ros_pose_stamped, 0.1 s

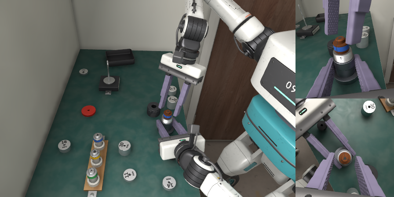R 392 -181 901, 25 16 -96, 57 -82 1, 46. L 397 -181 830, -9 -93 -34, -100 10 0, 42. Base. Camera 657 290 1428, -27 -69 -67, -94 33 4
right_pose: {position: {x: 0.3922, y: -0.1813, z: 0.9012}, orientation: {x: -0.944, y: -0.294, z: -0.143, w: 0.041}}
right_gripper: {position: 0.0460}
left_pose: {position: {x: 0.3967, y: -0.1807, z: 0.8302}, orientation: {x: 0.550, y: -0.608, z: 0.385, w: 0.424}}
left_gripper: {position: 0.0416}
base: {forward: 0.0000, left: 0.0000, turn_left: 0.000}

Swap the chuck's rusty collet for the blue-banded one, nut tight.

right_pose: {position: {x: 0.3962, y: -0.1792, z: 0.8863}, orientation: {x: -0.944, y: -0.294, z: -0.145, w: 0.045}}
left_pose: {position: {x: 0.3967, y: -0.1808, z: 0.8277}, orientation: {x: 0.551, y: -0.608, z: 0.384, w: 0.424}}
left_gripper: {position: 0.0316}
